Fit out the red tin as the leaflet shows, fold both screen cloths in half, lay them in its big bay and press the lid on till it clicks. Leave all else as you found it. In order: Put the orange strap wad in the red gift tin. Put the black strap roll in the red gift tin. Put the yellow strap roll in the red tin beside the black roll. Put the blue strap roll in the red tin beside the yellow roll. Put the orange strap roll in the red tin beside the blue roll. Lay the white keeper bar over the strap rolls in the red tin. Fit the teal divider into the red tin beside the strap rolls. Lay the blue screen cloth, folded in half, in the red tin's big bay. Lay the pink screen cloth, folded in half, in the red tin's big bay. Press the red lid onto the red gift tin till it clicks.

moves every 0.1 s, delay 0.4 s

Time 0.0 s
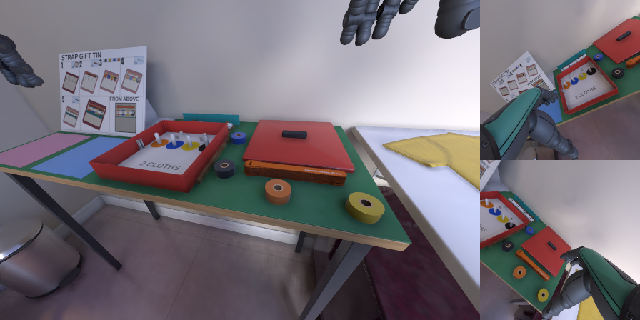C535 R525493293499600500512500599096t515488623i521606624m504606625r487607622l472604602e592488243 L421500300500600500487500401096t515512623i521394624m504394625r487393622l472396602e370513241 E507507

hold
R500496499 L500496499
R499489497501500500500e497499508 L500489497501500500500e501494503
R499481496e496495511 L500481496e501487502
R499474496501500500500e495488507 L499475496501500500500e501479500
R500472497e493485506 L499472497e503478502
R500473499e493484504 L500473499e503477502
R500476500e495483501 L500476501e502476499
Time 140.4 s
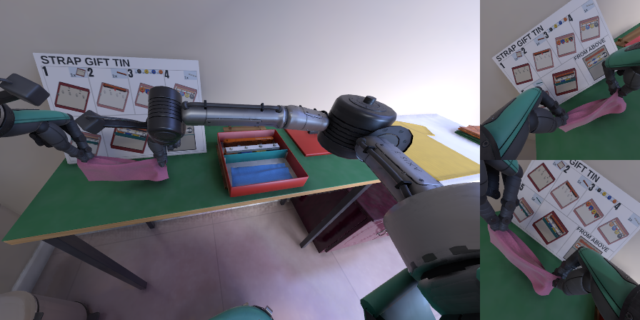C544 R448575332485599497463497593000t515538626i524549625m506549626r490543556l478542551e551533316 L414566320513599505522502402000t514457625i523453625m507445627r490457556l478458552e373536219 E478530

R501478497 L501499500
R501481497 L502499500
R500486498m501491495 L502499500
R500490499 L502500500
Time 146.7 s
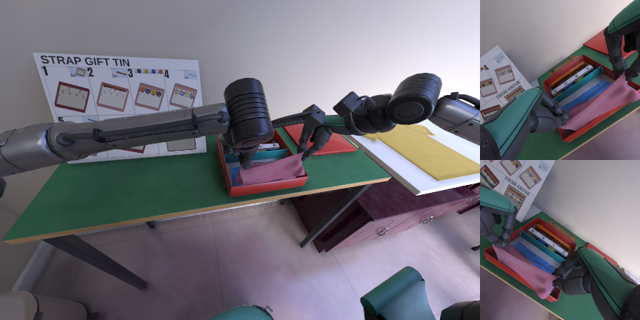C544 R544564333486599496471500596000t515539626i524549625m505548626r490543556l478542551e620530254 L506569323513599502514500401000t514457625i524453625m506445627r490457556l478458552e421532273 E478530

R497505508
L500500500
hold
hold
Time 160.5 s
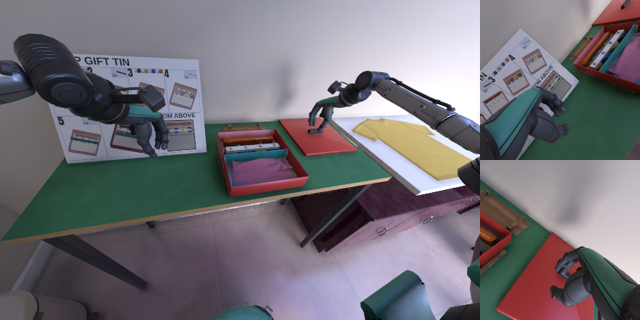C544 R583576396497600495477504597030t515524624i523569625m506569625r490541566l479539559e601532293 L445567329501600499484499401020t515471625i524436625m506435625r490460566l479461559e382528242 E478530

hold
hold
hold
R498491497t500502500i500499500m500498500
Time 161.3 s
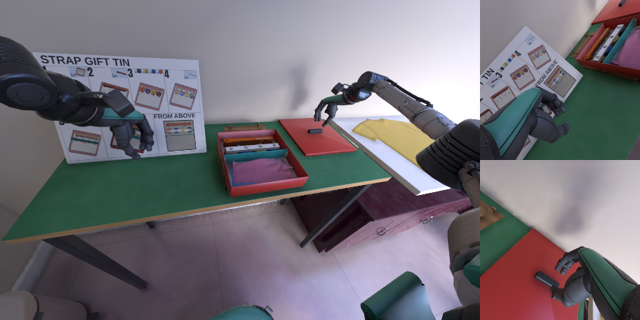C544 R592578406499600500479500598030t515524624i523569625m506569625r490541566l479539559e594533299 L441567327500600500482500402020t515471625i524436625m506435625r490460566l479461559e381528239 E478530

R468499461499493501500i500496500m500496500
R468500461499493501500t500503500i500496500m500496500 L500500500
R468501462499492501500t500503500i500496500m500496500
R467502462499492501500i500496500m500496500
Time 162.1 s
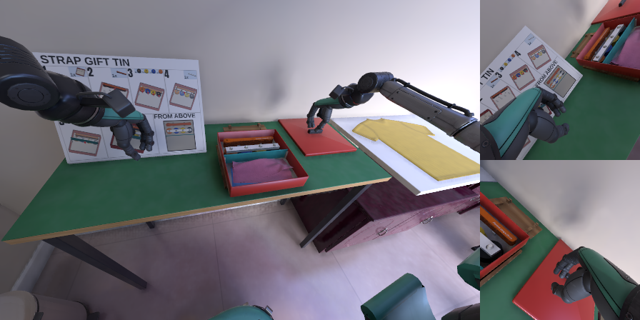C544 R571573382499600500463499593012t516532624i523560625m506559625r490541566l479539559e611532279 L441567327500600500482500402020t515471625i524436625m506435625r490460566l479461559e381528239 E478530

R469507462500492501500t500503500i500495500m500496500
R470508464499493500500t500503500m500497500
R472508468499494500500t500504500
R479507476499495501500e502503496
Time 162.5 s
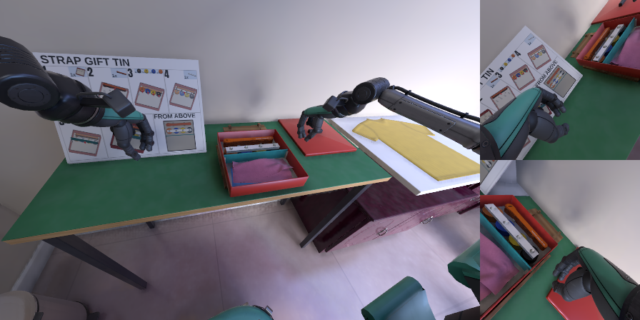C544 R559574368500600500454500589005t515535624i524555625m506555625r490541566l479539559e614531274 L441567327500600500482500402020t515471625i524436625m506435625r490460566l479461559e381528239 E478530

R486505483499496501500t500504500
R493502492t500501500
Rt500504499i499497499m500497499r500500499l500500499
Rt501508497i499495498m500496498r500500497l501500497
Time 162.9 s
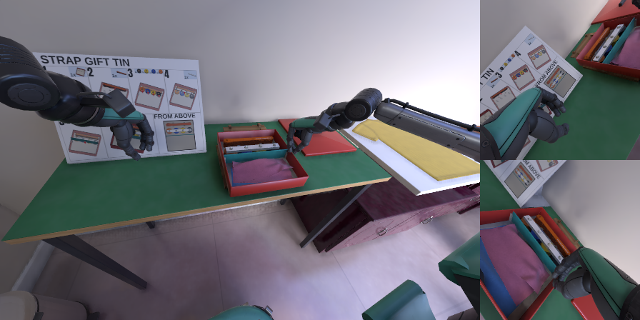C544 R544578351500600500445499583000t515539624i524551625m506551625r490541566l479539559e616531269 L441567327500600500482500402020t515471625i524436625m506435625r490460566l479461559e381529240 E478530

hold
Rt500503499i500498499m500499499r500500497l501501497
Rr500500497
R501504499l500501498
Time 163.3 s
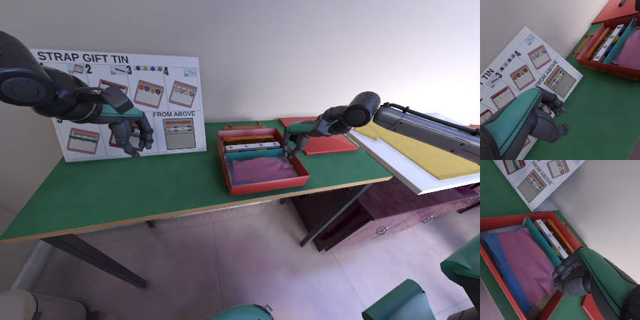C544 R542578348499600500443500582000t515540624i524551625m506550625r490541566l479539559e617530268 L441566327500600500482500402020t515471625i524436625m506435625r490460566l479461559e381528239 E478530

R501513499r499501498
R501520498r499501499
R502523498
R502518495
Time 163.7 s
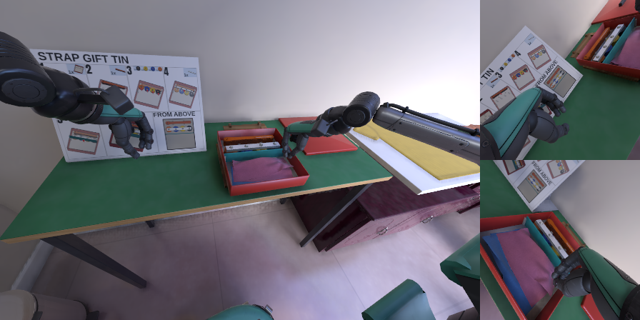C544 R542578348499600500442500582000t515541624i524550625m507550625r491541561l479540555e617530268 L441566327500600500482500402020t515471625i524436625m506435625r490460566l479461559e381528239 E478530

R502509491
R501502489t501507498i499496499m499496499
R501500488m499496498r500501498l500501499
R501500488r500501497l500501498
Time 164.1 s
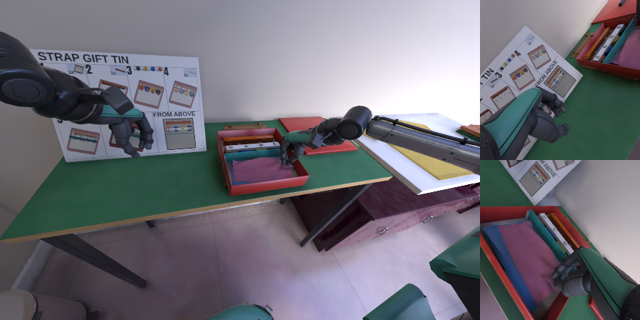C544 R543587347499600500443500582000t515541624i524550625m507550625r490541560l479540554e617530267 L441566327500600500482500402020t515471625i524436625m506435625r490460566l479461559e381528239 E478530

R501500489m500496498
R500499492r500501498l500501498
R501499496i498496499r500501498
Ri498497499m500497499
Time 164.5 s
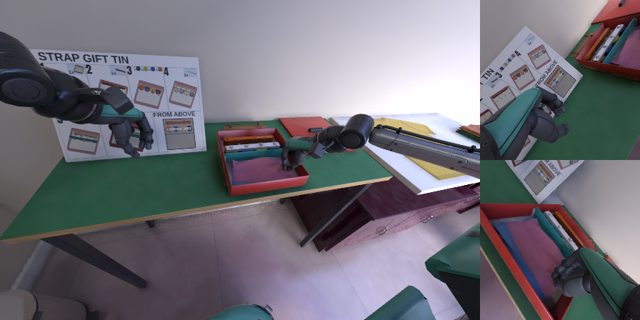C544 R543588343499600500443500582000t515541624i524549625m506549625r490542559l479541554e618530264 L441566327500600500482500402020t515471625i524436625m506435625r490460566l479461559e381528239 E478530

Rt500503499i499499499m500499499r499500500
Rm500499499r500499502l501499502
R500496500r500499503
R500488501l501499502
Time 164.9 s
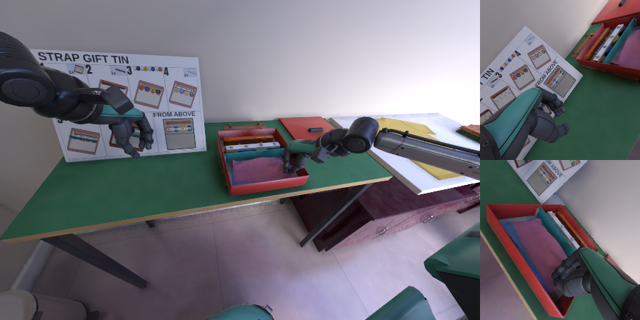C544 R543588340499600500443500582000t515541624i524549625m506549625r490543556l478542551e619529261 L441566327500600500482500402020t515471625i524436625m506435625r490460566l479461559e381528239 E478530

R499485507r500500502l500499502
R498488515
R497493519
R498496518
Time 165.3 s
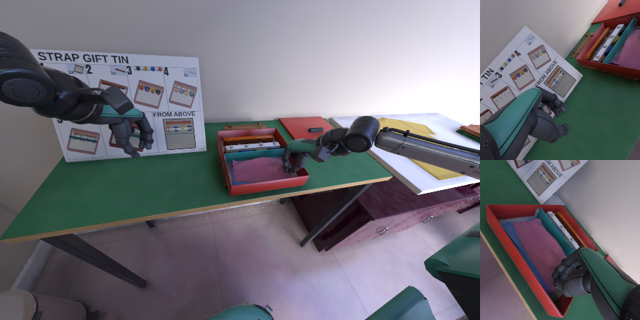C544 R543587340499600500443500582000t515541624i524550625m506550625r490542559l479541553e619529261 L441566327500600500482500402020t515471625i524436625m506435625r490460566l479461559e381528239 E478530

R498498513l501500500
hold
R500499501
hold
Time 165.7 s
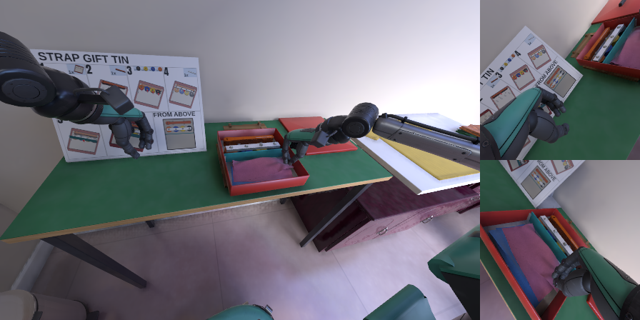C544 R543582346499600500443500582000t515541624i524550625m506550625r490542560l478540555e617530265 L441566327500600500482500402020t515471625i524436625m506435625r490460566l479461559e381528239 E478530

hold
R500500498500503500500t500501499i499500500m500501500r500499501l500500501
R500499497501507500500t500493500i501509501m500510501r500499503l500500502
R500498496501511500500t500483501i501517501m501521502r500499505l501498503
R499497495501514500500t500481501i500519500m500515500r500499505l500499504
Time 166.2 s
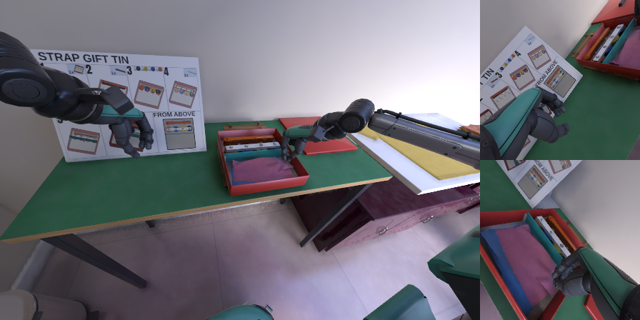C544 R542582349499600500442500582000t515541624i524550625m506550625r490542560l479540555e616530268 L441566327500600500482500402020t515471625i524436625m506435625r490460566l479461559e381528239 E478530

R499497494501516501500t500487500m500513499r500500502
R499498494501517501500i500507499m499506499r500500501
R499498495500515500500i500503500
R499498496500511500500
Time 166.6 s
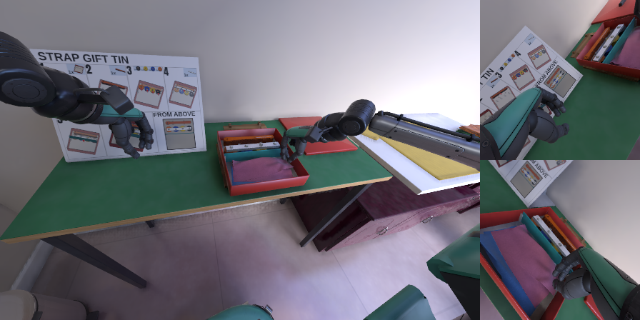C544 R542582348499600501451499587010t515534624i524558626m507560626r490541563l479540557e617530267 L441566327500600500482500402020t515471625i524436625m506435625r490460566l479461559e381528239 E478530

R500500496500507500500
R501501495
R501502495
R501502495500500500500
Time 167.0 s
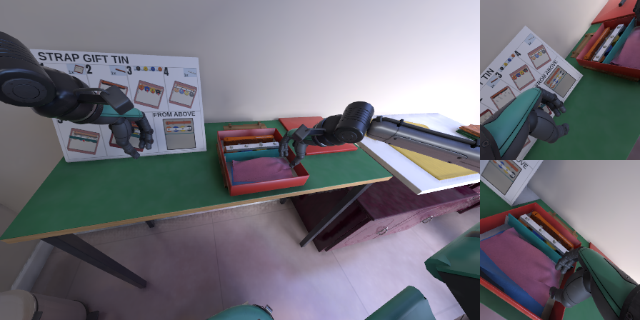C544 R542581345498600502474498597036t515522624i524572625m506572625r490540566l478539559e617530267 L441566327500600500482500402020t515471625i524436625m506435625r490460566l479461559e381528239 E478530

R501502495
R501502496
R501501497
R500501498
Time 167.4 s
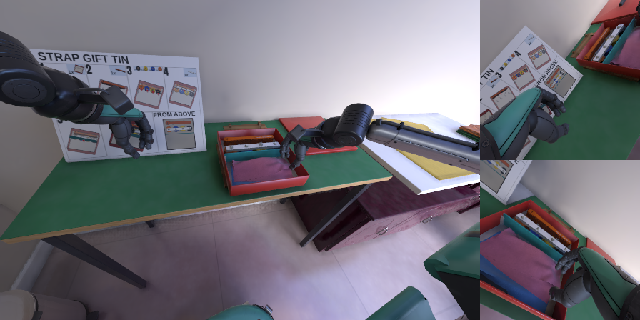C544 R542581343498600502479498598036t515521624i524572625m506573625r490540566l478539560e617530266 L441566327500600500482500402020t515471625i524436625m506435625r490460566l479461559e381528239 E478530

R500506499
R500511500
R500513500
R500512500
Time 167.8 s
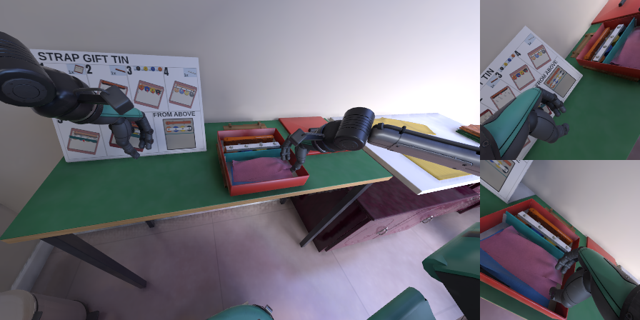C544 R542582342498600502479498598036t515521624i524572625m506573625r490540566l478539560e617529265 L441566327500600500482500402020t515471625i524436625m506435625r490460566l479461559e381528239 E478530

R500509500
R500507500
hold
hold
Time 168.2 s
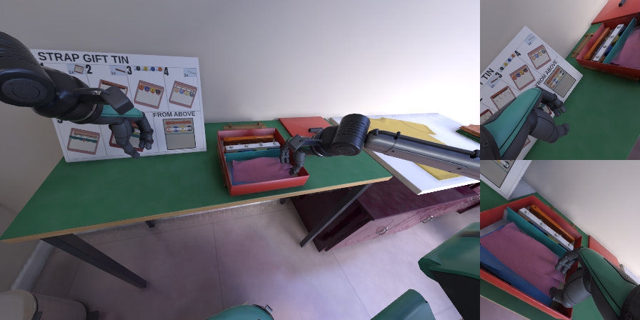C544 R542587342498600502479498598036t515521624i524572625m506573625r490540566l478539560e617529266 L441566327500600500482500402020t515471625i524436625m506435625r490460566l479461559e381528239 E478530

hold
R500501500
R500502500
hold
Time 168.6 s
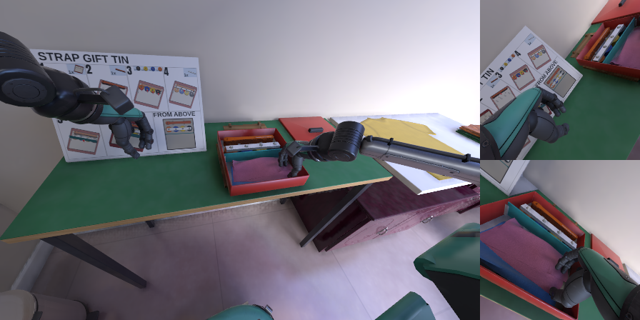C544 R542589342498600502479498598036t515521624i524572625m506573625r490540566l478539560e617530266 L441566327500600500482500402020t515471625i524436625m506435625r490460566l479461559e381528239 E478530

hold
hold
R500500499
R500501499
hold
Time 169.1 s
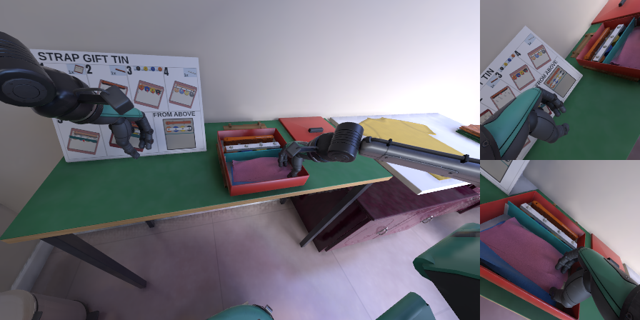C544 R542590342498600502479498598036t515521624i524572625m506573625r490540566l478539560e617530266 L441566327500600500482500402020t515471625i524436625m506435625r490460566l479461559e381528239 E478530

hold
R500500500
hold
hold
R500500500
R500501500
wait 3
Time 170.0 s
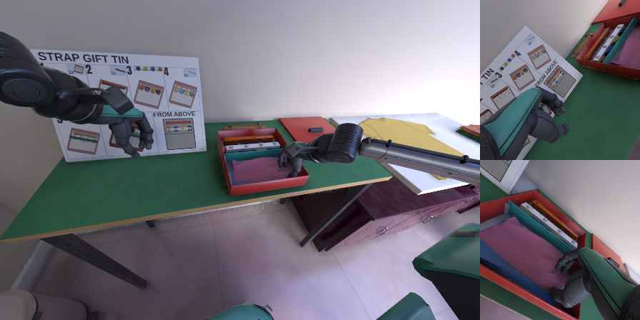C544 R542590342498600502479498598036t515521624i524572625m506573625r490540566l478539560e617530266 L441566327500600500482500402020t515471625i524436625m506435625r490460566l479461559e381528239 E478530

R501500499t500502500i500499500
R501500498t500507499i500496499m500497499r500500499l501500499
R501500497t501512498i500494499m500495499r500500497l501500497
R500500496t501512498i499494499m500494499
R500500496t501509498i499495499m500495499r500500497l501500497
R500500497t500506498i500496499m500496499r500500497l501501498
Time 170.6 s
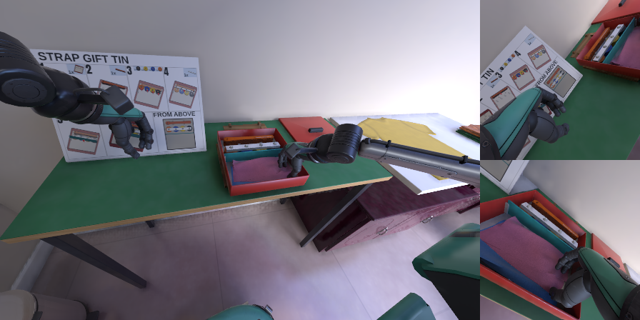C544 R543591342498600502479498598036t515522624i524572625m506572625r490540566l478539560e617530266 L441566327500600500482500402020t515471625i524436625m506435625r490460566l479461559e381528239 E478530

R501500497t500504499i500496499m500496499l501501498
R501500497i500497500m500497500r500500497l500500498
R501500498t500502500l500500498
R501499498t500502500i500498500m500498500r500501497l500500498
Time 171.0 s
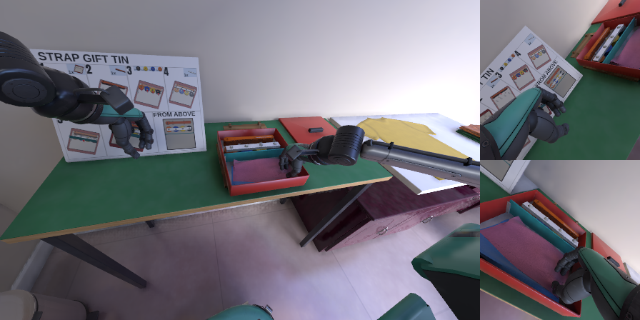C544 R543591340498600502479498598015t516535622i523565624m506566624r490540562l479539556e617529265 L441566327500600500482500402020t515471625i524436625m506435625r490460566l479461559e381528239 E478530

Rt500503500i500497500m500498500l500501498
Rm500498500
Rt500503500i500498500m500498500r499501498l500501499
Rt500503500i500498500m500497500l500501499
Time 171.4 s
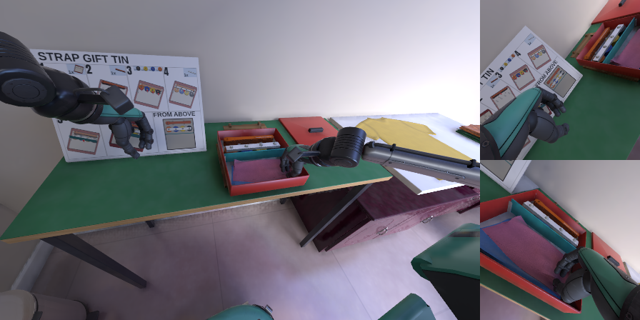C544 R543591339499600502479498598008t516539621i523561624m506562623r490540559l479540553e618529264 L441566327500600500482500402020t515471625i524436625m506435625r490460566l479461559e381528239 E478530

hold
R499499500t499497500i500501500m500501500r500500502l500500501
R499498500t499489502i500506501m500506501r500499506l501497503
R499497500t499485503i501509502m500508502l501498507
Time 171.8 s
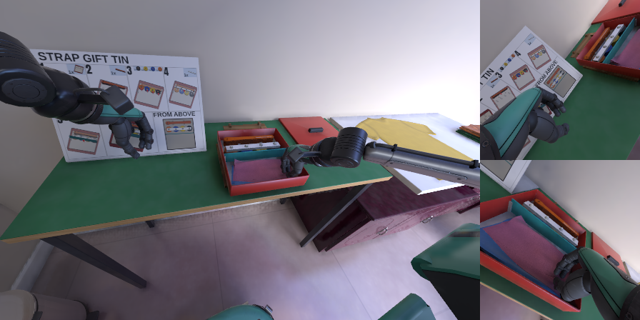C544 R543591339499600502479498598003t517541621i523559624m506560623r490541557l479541552e618529264 L441566327500600500482500402020t515471625i524436625m506435625r490460566l479461559e381528239 E478530

R500496501t499488503
R500493501m500503501r500500502l500500504e500504500
R500490501i500501500r500500502
R500487501t500499500r500500502l500500502
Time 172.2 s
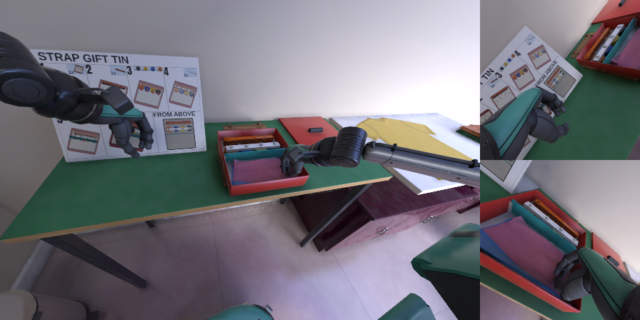C544 R543590339499600502479498598006t516539622i523560624m506561624r490541559l478541553e618529264 L441566327500600500482500402020t515471625i524436625m506435625r490460566l479461559e381528239 E478530

R500485501r500500502
R500481501r500500502
R499479501
R499481501
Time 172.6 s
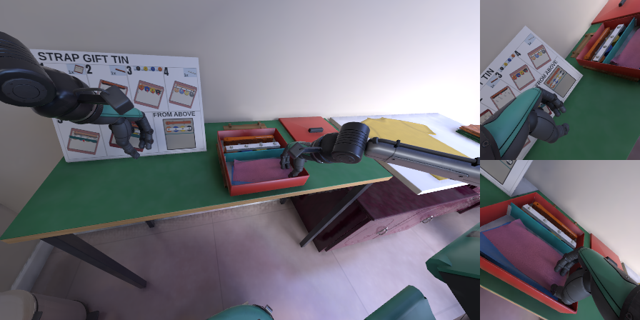C544 R543587340498600502479498598024t515527625i524566626m506566625r490541564l478539559e618530264 L441566327500600500482500402020t515471625i524436625m506435625r490460566l479461559e381528239 E478530

R499485501
R500492501
hold
hold
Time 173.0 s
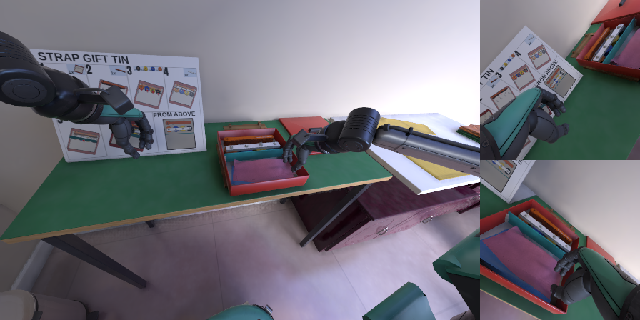C544 R543580340498600502479498598024t515527625i524566626m506566625r490540566l478539560e618529263 L441566327500600500482500402020t515471625i524436625m506435625r490460566l479461559e381528239 E478530

hold
hold
R502491503t500497500i500503500m500503500
R506484509
R515486521
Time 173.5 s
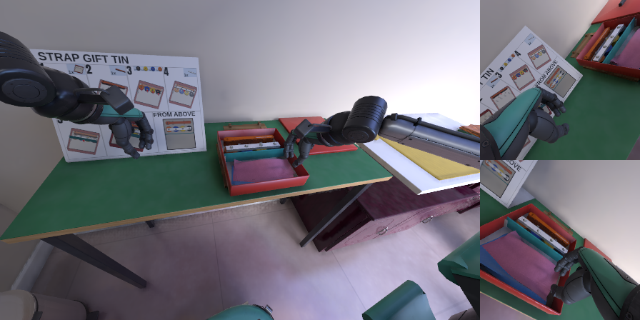C544 R542576340498600502479498598024t515527625i524566626m506566625r490540566l478539560e618529264 L441566327500600500482500402020t515471625i524436625m506435625r490460566l479461559e381528239 E478530

R524494533
R529498540
R531500541
R531500542500500499500
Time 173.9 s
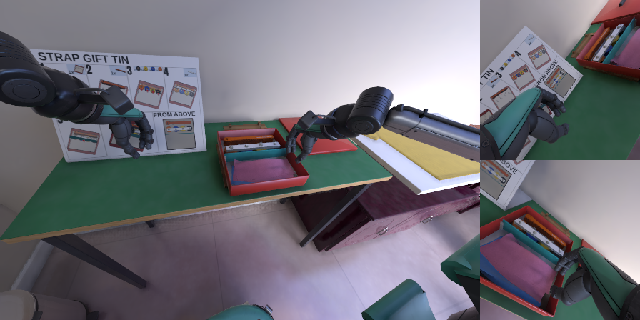C544 R546571345498600502479498598030t515524625i524569626m506569625r490540566l478539560e618529265 L441566327500600500482500402020t515471625i524436625m506435625r490460566l479461559e381528239 E478530

R531499542
R531500542
R531501541
R531503541
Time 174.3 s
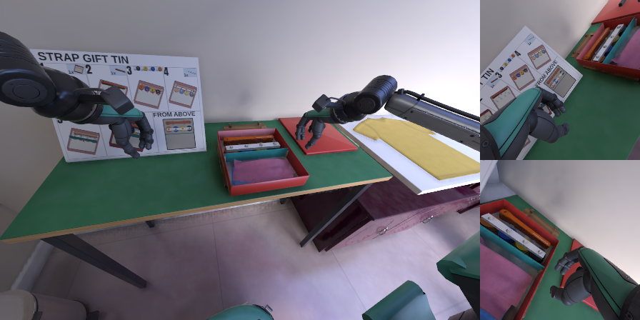C544 R557571360498600501479498598030t515524625i524569626m506569625r490540566l478539560e617530267 L441566327500600500482500402020t515471625i524436625m506435625r490460566l479461559e381528239 E478530

R530504542
R530505542500500499500
R530507541e479504530
R529508540e476502530
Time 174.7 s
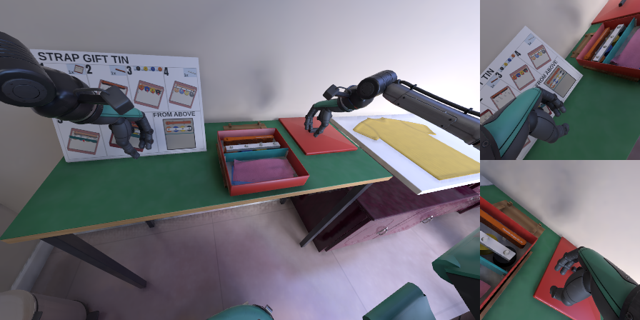C544 R571571378498600501478499598030t515524625i524569626m506569625r490540566l478539560e613531276 L441566327500600500482500402020t515471625i524436625m506435625r490460566l479461559e381528239 E478530

R527507537
R521506529
R514504520
R507502509
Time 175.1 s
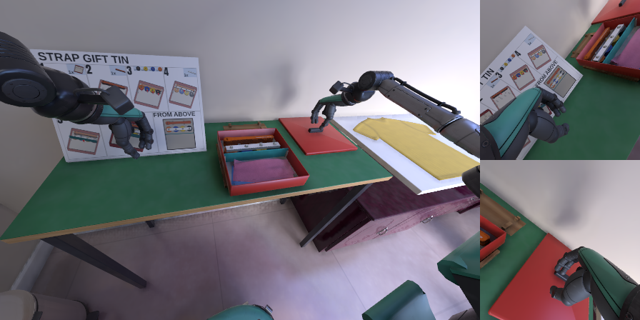C544 R585575397498600500478500598030t515524625i524569626m506569625r490540566l478539560e603534291 L441566327500600500482500402020t515471625i524436625m506435625r490460566l479461559e381528239 E478530

R502500502
R501499500
hold
hold
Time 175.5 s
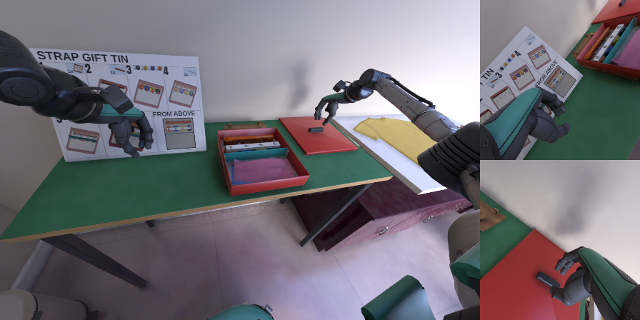C544 R592577406498600500478499598030t515524625i524569626m506569625r490540566l478539560e594534299 L441566327500600500482500402020t515471625i524436625m506435625r490460566l479461559e381528239 E478530

L510501501500501500500t500502500i500498500m500498500
L522502503500502500500t500507500i500492500m500493500
L536504505501504500500t500510500i500490500m500491500
L545506506501505500500m500493500
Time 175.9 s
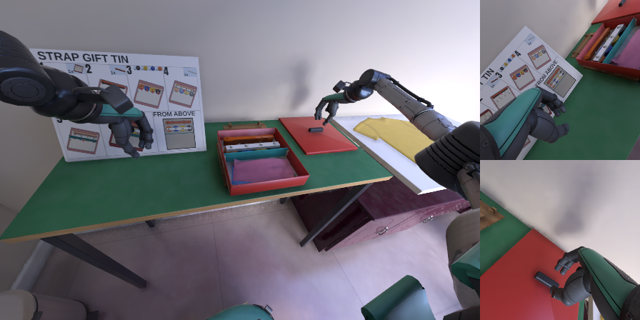C544 R592577406499600501478499598030t515524625i524569626m506569625r490540566l478539560e594534299 L441566327500600500482500402020t515471625i524436625m506435625r490460566l479461559e381528239 E478530

L551506506501505500500e522499529
L552506506501505500500e526497530
L552506507501505499500e528499529
L552507507501505499500e531501528
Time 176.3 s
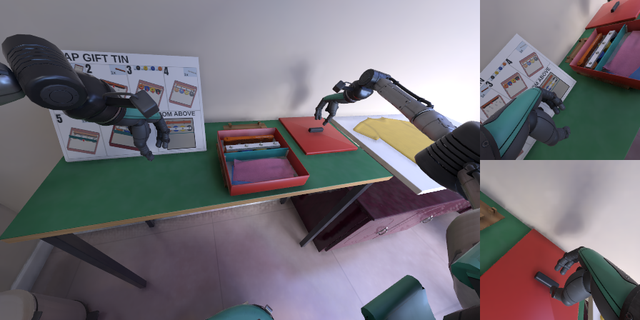C544 R592577406499600501478499598030t515524625i524569626m506569625r490540566l478539560e594534299 L453567328500600500478500402036t515479625i524427626m506428625r490460566l479461559e384528245 E478530

L553506507501505500500e533502527
L553506506501505500500e535502525
L552507506501505499500e536503522
L552506506502505499500e538502520
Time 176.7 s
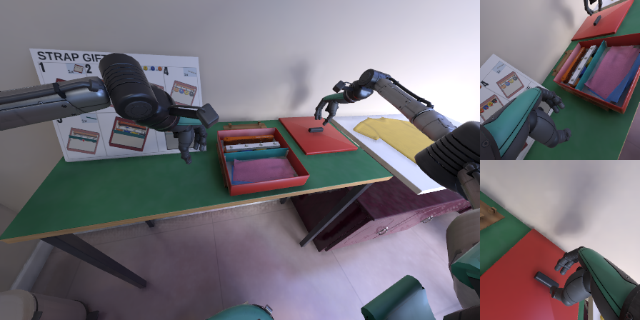C544 R592577406499600501478499598030t515524625i524569626m506569625r490540566l478539560e594534299 L475570331500600501471501404040t515481625i524425626m506426626r490460566l479461559e395528257 E478530

L552506506502505499500e540503518
L552506507501505499500e543504516
L552506507501505499500e544503513
L552507506501505500500
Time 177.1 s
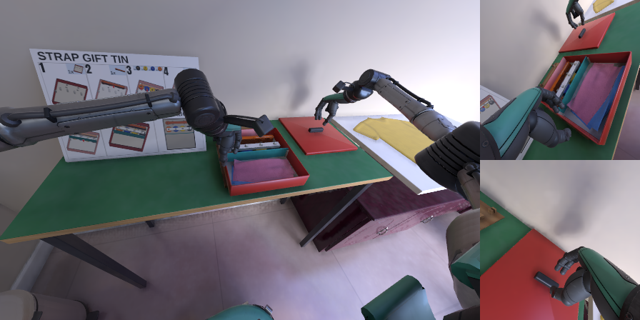C544 R592577406499600501478499598030t515524625i524569626m506569625r490540566l478539560e594535299 L498573334501600502463502407040t515481625i524425626m506426626r490460566l479461559e410529268 E478530

L550506506501505500500
L547505506502505499500
L536504505502504499500
L524503504
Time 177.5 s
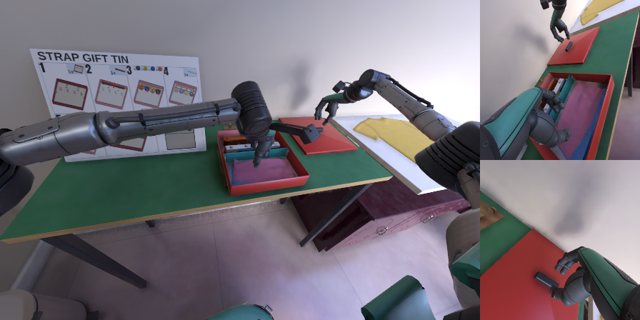C544 R592577406499600501478499598030t515524625i524569626m506569625r490540566l478539560e594534299 L521576336502600503457503410040t515481625i524425626m506426626r490460566l479461559e429530275 E478530

L511501502501501499500
L503500501
hold
hold
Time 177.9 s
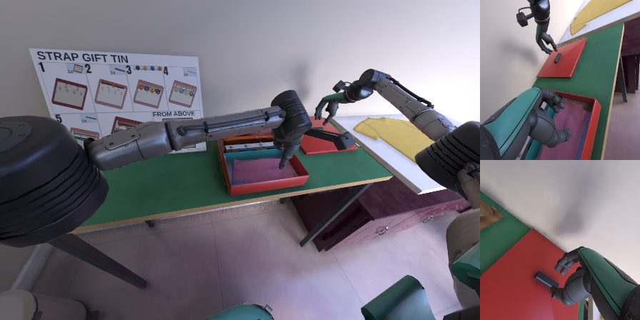C544 R592577406499600501478499598030t515524625i524569626m506569625r490540566l478539560e594534299 L539578338502600504451504413040t515481625i524425626m506426626r490460566l479461559e447532276 E478530

L500509499
L500519498e499505500
L500524497
L500522498
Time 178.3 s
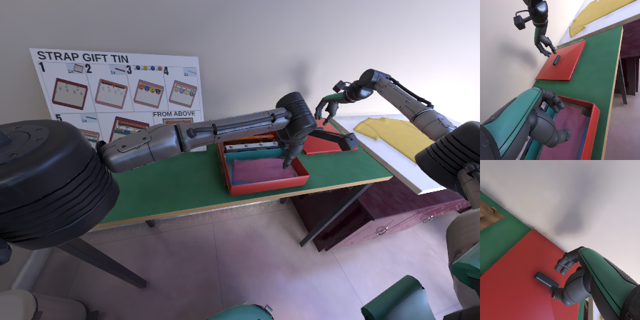C544 R592577406499600501478499598030t515524625i524569626m506569625r490540566l478539560e594534299 L541578339503600504450505413040t515481625i524425626m506426626r490460566l479461559e451533276 E478530

L500518499
L500512499
L500506499e500508499
hold
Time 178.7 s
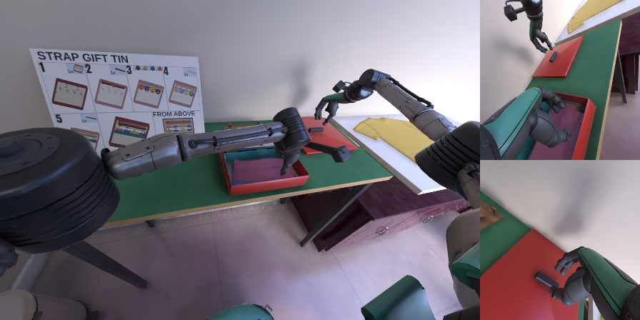C544 R592577406499600501478499598030t515524625i524569626m506569625r490540566l478539560e594534299 L541586338503600504450505413040t515481625i524425626m506426626r490460566l479461559e450535276 E478530

hold
hold
hold
L499500500
